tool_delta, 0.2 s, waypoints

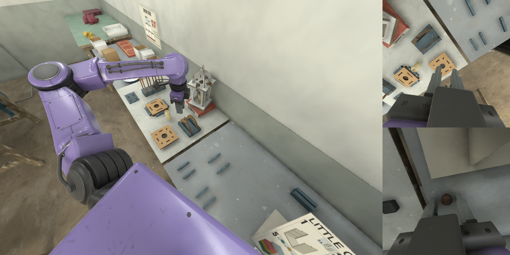R 705 744 -250, 0 100 0, -59 0 81, 44. L -51 445 428, 0 100 1, -21 1 -98, 24. Base. Camera 771, 0 81 58, 100 0 0

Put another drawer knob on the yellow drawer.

R500500504500500500500 L499500500 B500500500
